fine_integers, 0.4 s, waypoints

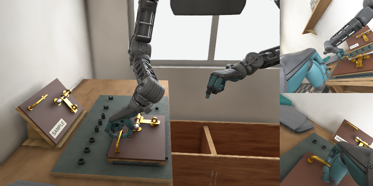R 472 -349 65, 7 -7 -100, 1 -100 7, 6, tips 18 31 106, 18 60 108, 7 44 64, -10 42 56. L 347 -15 191, 34 -47 -82, -46 67 -58, 0, tips 21 -44 81, 18 -47 124, 6 -44 74, -10 -40 67. Camera 1132 -194 547, -91 -10 -41, -10 99 -2
47245,-34881,6500,30718,118,1010,606,1776,3076,10571,1835,5954,10824,667,4409,6355,-1006,4207,5634,34651,-1476,19053,-8425,26975,-8513,0,2090,-4393,8051,1760,-4750,12447,636,-4377,7437,-959,-4023,6657

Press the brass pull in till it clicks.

47244,-34760,7671,31426,112,48,411,1775,3321,10669,1808,6144,10813,668,4303,7391,-1001,3979,6548,34662,-1473,19062,-8424,26975,-8513,0,2084,-4420,8077,1703,-4801,12408,629,-4313,7459,-958,-3986,6674
